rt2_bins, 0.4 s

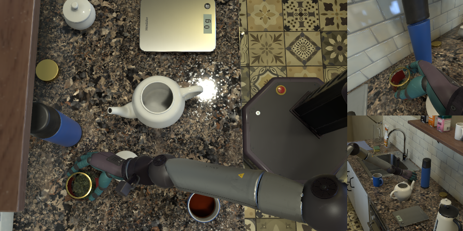R 736 -385 67, 81 -4 -59, -5 -100 0, 68, tips 19 11 127, 25 93 127, 1 94 130, -13 107 122, -28 104 102. Camera 568 -226 1022, -12 -13 -98, -71 70 -1

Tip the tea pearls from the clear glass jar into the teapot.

0 127 128 135 128 128 128 115 128 128 128 128 128 128 128 128 128 128 128 128 128 128 128
